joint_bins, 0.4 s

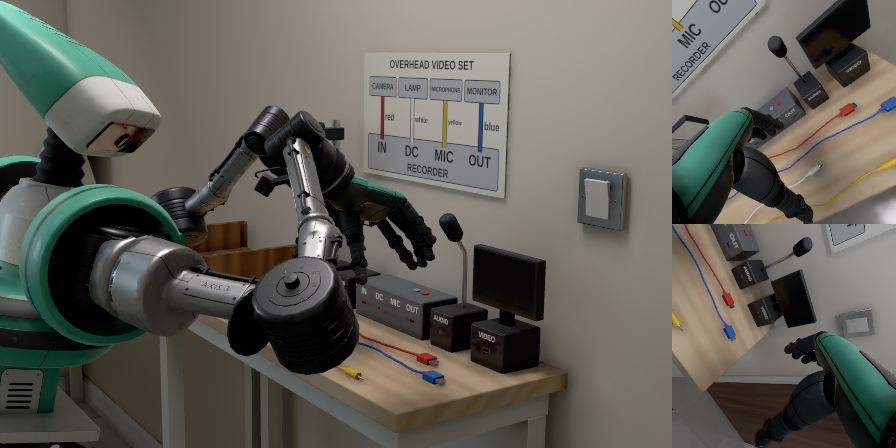R joints 85 71 -41 136 65 -103 26, 442 -277 1062, 14 -43 -89, 96 27 2, 96, tips 15 -12 123, 21 106 124, 4 106 125, -13 107 122, -28 104 102. L joints 91 12 -56 104 45 -115 68, 497 -35 1041, 0 0 -100, -100 0 0, 96, tips 15 12 123, 21 -106 124, 4 -106 125, -13 -107 122, -28 -104 102. Torso joints 184. Base. Camera -298 -1301 1351, 53 83 -18, 84 -54 0

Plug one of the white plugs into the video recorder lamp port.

180 130 60 132 114 135 132 255 128 128 128 128 128 128 128 128 128 128 128 128 128 128 128 128 128 128 128 128 128 128 255 128 128 128 128 128 128 128 128 128 128 128 128 128 128 128 128 128 128 128
